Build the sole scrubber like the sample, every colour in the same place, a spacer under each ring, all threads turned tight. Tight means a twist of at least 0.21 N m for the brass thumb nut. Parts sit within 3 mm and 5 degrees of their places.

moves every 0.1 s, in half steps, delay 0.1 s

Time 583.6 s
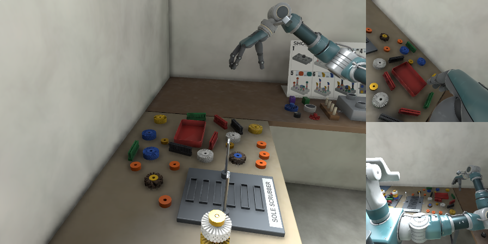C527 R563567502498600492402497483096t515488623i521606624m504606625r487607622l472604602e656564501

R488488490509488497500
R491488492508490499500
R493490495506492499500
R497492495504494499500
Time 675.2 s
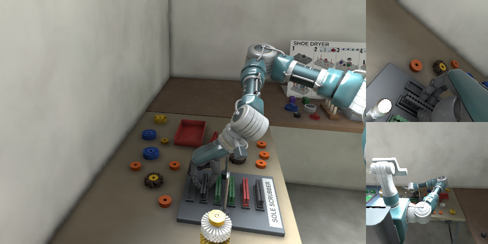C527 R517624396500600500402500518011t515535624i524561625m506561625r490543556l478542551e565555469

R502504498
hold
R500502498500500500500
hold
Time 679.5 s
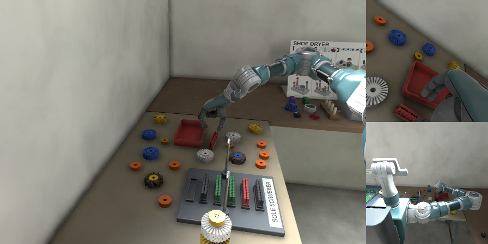C527 R530617470500600500406500534037t515521625i523573626m506573625r490540566l478538559e627564505

hold
hold
hold
R497514491500502500500t500504500i500497500m500497500
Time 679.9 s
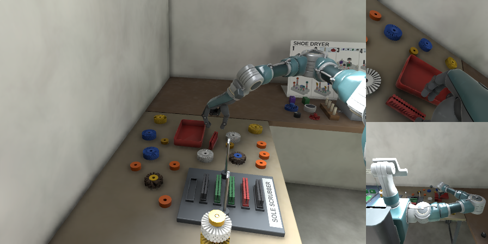C527 R532617473500600500406500534037t515521625i523573626m506573625r490540566l478538559e628565506

R493528482t500507500i500495500m500495500
R492538478500502498500i500495500m500495500
R495540483t500505500i500494500m500495500
R498536489t500505500i500494500m500495500
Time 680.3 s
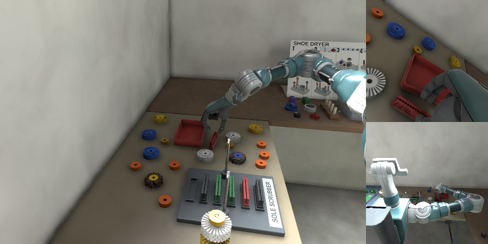C527 R531622470500600500406500535027t515527625i523568626m506569625r490540566l478538559e625565505

R501528496i500494500m500495500
R502518498t500504500i500494500m500495500
R503512496t500505500i500494500m500495500
Rt500503500i500494500m500495500
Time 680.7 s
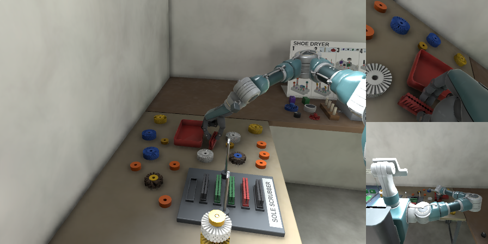C527 R530628469501600500406501535014t515532625i523561626m506562625r490540566l478538559e623566505

Rt500502499i500498499m500499499
Rt501508497i499496498m500498498r500500499
Rt502514496i499494498m500496498r500500497l501501498
R501498496t502516495i499492497m500494497l501501497
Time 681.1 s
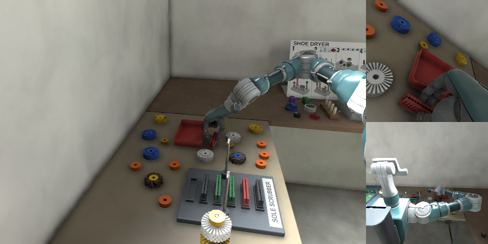C527 R530629469501600500406501535013t515532625i524559626m506560625r490540566l478538559e623566505

R496478487500498498500r500500497
R492456476501496496500m500493497r500500497l501500498e484480497
R487436459501494494500r500500497l500500498e467470492
R483426446499494492500m499494498r500500497l500500498e455460488
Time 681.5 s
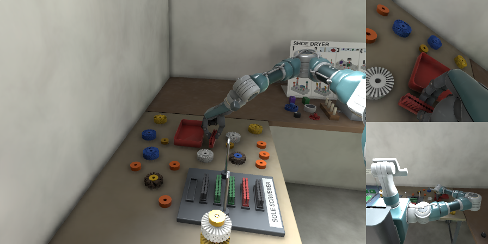C527 R530624467502600500406502534011t515533624i524559625m507560625r490541562l479539556e621564505

R476430431500494490500
R472444420500494490500r500501497l500501498
R470464409500494490500
R468476405499494492500
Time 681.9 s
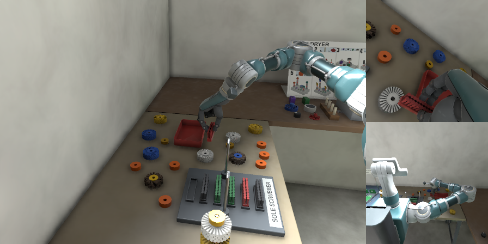C527 R525610453509600500405508529011t515533624i524559625m506560625r490541559l479540553e608555500

R467490401499494492500r500501498l500501498e413466450
R465500400499494492500e413470442
R465504400499492492500e416478436
R467508401500492490500e421484433
